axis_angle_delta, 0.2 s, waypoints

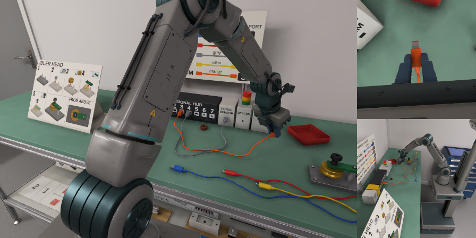R 596 -298 70, 32 -29 -90, -66 -75 0, 16. Base. Camera -127 -187 468, 84 30 -46, 32 -95 -2

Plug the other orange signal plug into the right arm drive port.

position: 2.3 1.9 0.0; rotation: 0.02 0.00 1.00 16.9; gripper: 0.0
base: 0.0 0.0 0.0
